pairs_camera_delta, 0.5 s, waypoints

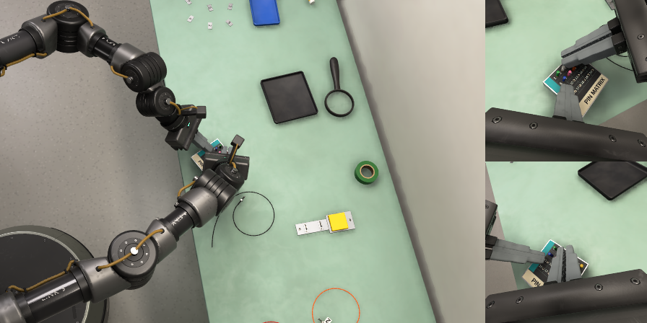R -40 -26 1645, 2 -38 92, 99 13 4, 3. L -94 -37 1659, 56 51 65, -35 86 -38, 0. Camera 1566, 9 -37 -92

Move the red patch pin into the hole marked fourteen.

R: position x=+3 y=-6 z=-12 rotation rx=+0.1 ry=-0.1 rz=+0.0 grip=-3 | L: position x=-3 y=+5 z=+14 rotation rx=+0.5 ry=-1.4 rz=+0.9
